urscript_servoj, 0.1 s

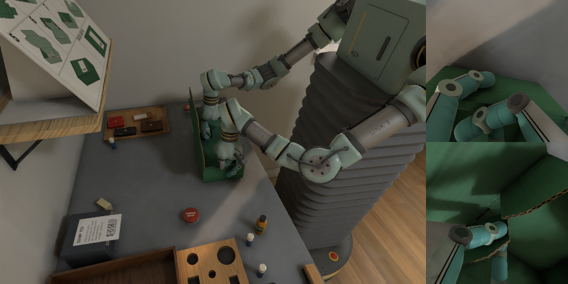R joints 37 13 -29 79 75 -125 -38, 542 -145 45, 6 10 -99, -33 94 8, 74, tips 0 5 141, 98 56 126, -12 12 146. L joints 44 8 -53 79 81 -135 -34, 509 78 49, 5 15 -99, 67 73 14, 29, tips 0 -33 96, 10 -6 146, -18 -13 149. Torso joints 496. Base. Camera 646 611 696, -12 -73 -67, -99 14 2
servoj([0.6390, 0.2187, -0.5148, 1.3819, 1.3100, -2.1770, -0.6604]) # right
rq_move(122) # right
set_thumb([0.000, 0.005, 0.141]) # right
set_index([0.098, 0.056, 0.126]) # right
set_middle([-0.012, 0.012, 0.146]) # right
servoj([0.7616, 0.1350, -0.9224, 1.3865, 1.4108, -2.3588, -0.5851]) # left
rq_move(203) # left
set_thumb([0.000, -0.033, 0.096]) # left
set_index([0.010, -0.006, 0.146]) # left
set_middle([-0.018, -0.013, 0.149]) # left
set_torso([0.496])
set_base([0.000, 0.000, 0.0000])

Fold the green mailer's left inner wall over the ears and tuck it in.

servoj([0.6343, 0.2172, -0.5177, 1.3832, 1.2889, -2.1607, -0.6630]) # right
rq_move(129) # right
set_thumb([0.000, 0.019, 0.130]) # right
set_index([0.093, 0.056, 0.129]) # right
set_middle([0.003, -0.004, 0.135]) # right
servoj([0.7497, 0.1182, -0.9391, 1.3449, 1.3708, -2.3291, -0.6023]) # left
rq_move(231) # left
set_thumb([0.000, -0.028, 0.112]) # left
set_index([0.009, -0.006, 0.146]) # left
set_middle([-0.015, -0.007, 0.148]) # left
set_base([0.000, 0.000, -0.0008])
